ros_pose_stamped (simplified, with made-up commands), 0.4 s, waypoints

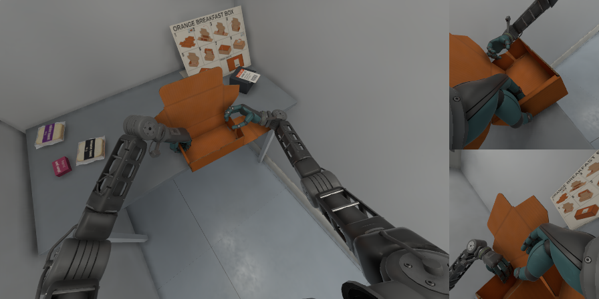R 619 -237 899, -18 98 -8, 90 20 39, 41, tips 15 18 124, 21 74 126, 4 75 125, -11 64 122. L 604 -6 849, 7 12 -99, -13 98 11, 10, tips 16 -29 124, 21 -54 124, 5 -55 122, -12 -59 119. Base. Camera 222 -28 1435, 45 -20 -87, -41 -91 0
right_pose: {position: {x: 0.6193, y: -0.2369, z: 0.8989}, orientation: {x: -0.348, y: -0.646, z: -0.529, w: 0.427}}
right_gripper: {position: 0.0410}
right_thumb: {thumb_x: 0.0153, thumb_y: 0.0181, thumb_z: 0.1245}
right_index: {index_x: 0.0207, index_y: 0.0738, index_z: 0.1256}
right_middle: {middle_x: 0.0044, middle_y: 0.0746, middle_z: 0.1255}
right_ring: {ring_x: -0.0113, ring_y: 0.0640, ring_z: 0.1223}
left_pose: {position: {x: 0.6035, y: -0.0061, z: 0.8486}, orientation: {x: -0.065, y: 0.996, z: 0.058, w: 0.037}}
left_gripper: {position: 0.0105}
left_thumb: {thumb_x: 0.0160, thumb_y: -0.0291, thumb_z: 0.1240}
left_index: {index_x: 0.0214, index_y: -0.0542, index_z: 0.1242}
left_middle: {middle_x: 0.0048, middle_y: -0.0548, middle_z: 0.1219}
left_ring: {ring_x: -0.0123, ring_y: -0.0586, ring_z: 0.1192}
base: {forward: 0.0000, left: 0.0000, turn_left: 0.000}

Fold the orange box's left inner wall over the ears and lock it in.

right_pose: {position: {x: 0.6129, y: -0.2334, z: 0.8860}, orientation: {x: -0.352, y: -0.639, z: -0.527, w: 0.435}}
right_gripper: {position: 0.0523}
right_thumb: {thumb_x: 0.0084, thumb_y: 0.0071, thumb_z: 0.1237}
right_index: {index_x: 0.0207, index_y: 0.0740, index_z: 0.1258}
right_middle: {middle_x: 0.0044, middle_y: 0.0747, middle_z: 0.1255}
right_ring: {ring_x: -0.0130, ring_y: 0.0635, ring_z: 0.1222}
left_pose: {position: {x: 0.6004, y: 0.0011, z: 0.8720}, orientation: {x: -0.086, y: 0.996, z: -0.004, w: 0.030}}
left_gripper: {position: 0.0531}
left_thumb: {thumb_x: 0.0152, thumb_y: -0.0142, thumb_z: 0.1241}
left_index: {index_x: 0.0205, index_y: -0.0816, index_z: 0.1245}
left_middle: {middle_x: 0.0037, middle_y: -0.0799, middle_z: 0.1247}
left_ring: {ring_x: -0.0123, ring_y: -0.0786, ring_z: 0.1212}
